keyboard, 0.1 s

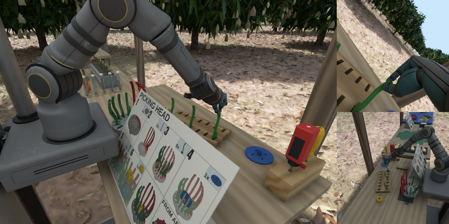R 203 330 646, 22 95 24, 65 -32 69, 0, tips 13 28 104, 14 44 106, 6 37 59. Base. Camera 479, 0 46 89, 100 0 0

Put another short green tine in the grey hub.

> a4 r22 w5 q2 middle 0 0 -1
